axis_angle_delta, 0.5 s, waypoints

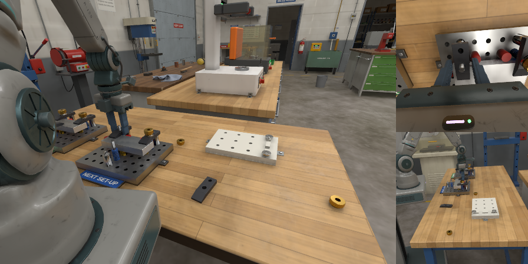R 472 108 75, 1 0 -100, -25 -97 0, 37. Base. Camera -71 -238 342, 89 13 -44, 13 -99 -3

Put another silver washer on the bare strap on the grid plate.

position: 0.5 -3.6 5.5; rotation: 0.78 -0.57 -0.25 0.1
base: 0.0 0.0 0.0
